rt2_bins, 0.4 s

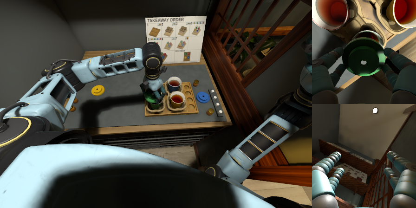R 370 -229 1410, 10 33 94, 4 -94 33, 85, tips 18 -50 131, 19 50 131, -19 50 131, -19 -50 131. L 420 128 1008, -1 1 -100, -41 -91 -1, 73, tips 19 44 131, 19 -45 131, -19 -45 131, -19 44 131. Base. Head 17 60. Camera 118 19 1470, 47 15 -87, 29 -96 0

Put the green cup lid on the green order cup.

0 128 128 128 128 128 128 61 128 128 128 128 128 128 128 128 128 128 128 128 127 127 127 128 128 128 123 128 128 128 128 128 128 128 128 128 128 128 128 128 128 128 128 128
